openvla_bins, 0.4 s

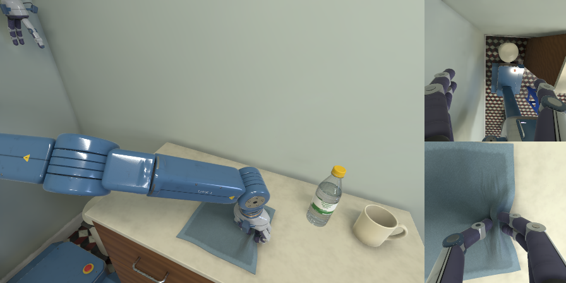R 118 268 612, 16 71 68, 87 23 -44, 11, tips 0 -13 145, 12 12 147, -12 18 146. L -754 -407 853, -2 84 55, 91 24 -33, 126, tips 0 75 145, 12 -74 147, -12 -74 147. Camera 1378, 2 -83 -55

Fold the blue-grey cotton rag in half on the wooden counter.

125 127 130 128 128 128 0 128 132 128 128 124 128 128 128 128 128 128 128 128 128 128 255 128 128 128 128 128 128 128 128 128
